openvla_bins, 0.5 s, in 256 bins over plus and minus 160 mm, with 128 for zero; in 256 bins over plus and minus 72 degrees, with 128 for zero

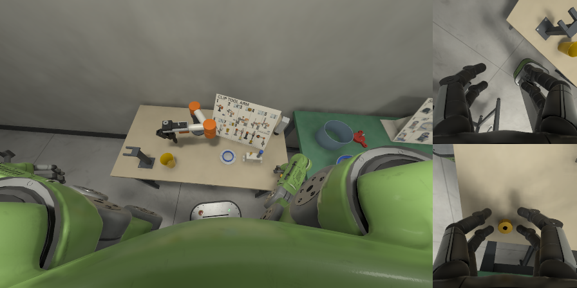R 416 209 935, 0 46 89, -9 -89 46, 44, tips 18 -30 146, 18 30 147, -18 30 147, -18 -30 147. L -633 148 545, -1 45 89, 85 -46 24, 65, tips 18 40 146, 18 -40 146, -18 -40 146, -18 40 146. Base. Camera 1672, 0 -45 -89

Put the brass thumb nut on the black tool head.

128 130 133 128 128 128 88 128 128 128 128 128 128 128 128 128 128 128 128 128 128 128 128 128 128 132 128 128 128 128 128 128 128 128 128 128 128 128 128 128 128
